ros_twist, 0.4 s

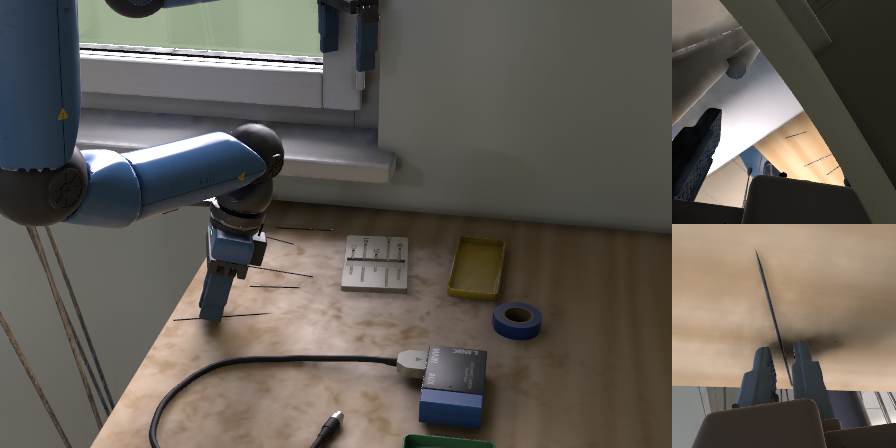R 266 -99 800, -26 11 -96, -39 -92 0, 17. L 595 99 1036, 0 0 -100, 0 -100 0, 94. Camera -174 -1144 1507, 46 76 -46, 86 -52 0

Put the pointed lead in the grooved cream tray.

right_twist: {linear: {x: 0.001, y: -0.001, z: -0.012}, angular: {x: 0.00, y: -0.01, z: 0.00}}
right_gripper: {position: 0.014}
left_twist: {linear: {x: 0.000, y: 0.000, z: 0.000}, angular: {x: 0.00, y: 0.00, z: 0.00}}
left_gripper: {position: 0.094}
